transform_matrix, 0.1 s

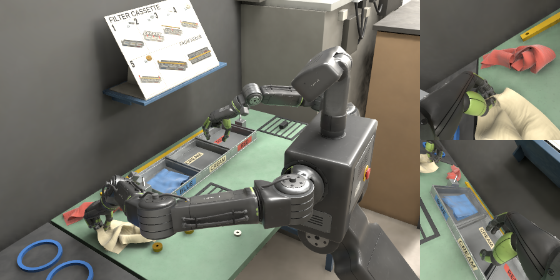R 523 -222 144, 17 7 -98, 89 41 18, 44, tips 15 17 124, 24 76 125, 6 77 125, -10 41 66, -22 39 60. L 653 287 21, 1 0 -100, -99 -16 -1, 0, tips 17 -45 122, 23 -58 125, 6 -55 124, -10 -42 56, -22 -42 51. Base. Camera -238 994 915, 48 -74 -48, -85 -52 -5
right matrix: -0.415 0.894 0.166 0.523 0.910 0.409 0.071 -0.222 -0.004 0.180 -0.984 0.144; gripper: 0.044; thumb: 0.015 0.017 0.124; index: 0.024 0.076 0.125; middle: 0.006 0.077 0.125; ring: -0.010 0.041 0.066; little: -0.022 0.039 0.060
left matrix: 0.162 -0.987 0.011 0.653 -0.987 -0.162 0.005 0.287 -0.003 -0.011 -1.000 0.021; gripper: 0.000; thumb: 0.017 -0.045 0.122; index: 0.023 -0.058 0.125; middle: 0.006 -0.055 0.124; ring: -0.010 -0.042 0.056; little: -0.022 -0.042 0.051
base: 0.000 0.000 0.000

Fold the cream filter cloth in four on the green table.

right matrix: -0.415 0.894 0.167 0.523 0.910 0.409 0.071 -0.222 -0.005 0.182 -0.983 0.144; gripper: 0.045; middle: 0.006 0.076 0.125; little: -0.021 0.039 0.059
left matrix: 0.162 -0.987 0.009 0.651 -0.987 -0.162 0.005 0.288 -0.004 -0.010 -1.000 0.035; thumb: 0.018 -0.065 0.112; index: 0.021 -0.046 0.120; middle: 0.006 -0.045 0.119
